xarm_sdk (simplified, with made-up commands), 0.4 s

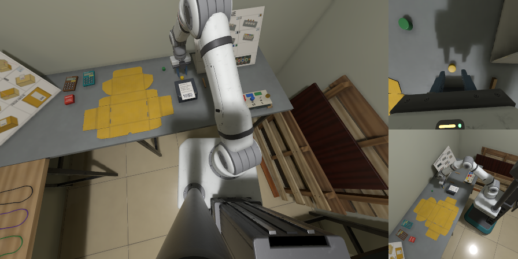R 618 217 50, -1 0 -100, 31 -95 0, 39. Base. Camera -20 149 696, 36 -1 -93, -1 -100 0
arm.set_servo_cartesian([618.0, 217.3, 50.4, -180.0, 0.4, 18.2])
arm.set_gripper_position(304)
base.move(0.0, 0.0, 0.0)

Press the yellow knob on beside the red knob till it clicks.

arm.set_servo_cartesian([620.1, 220.1, 41.4, -180.0, 0.4, 18.7])
arm.set_gripper_position(250)
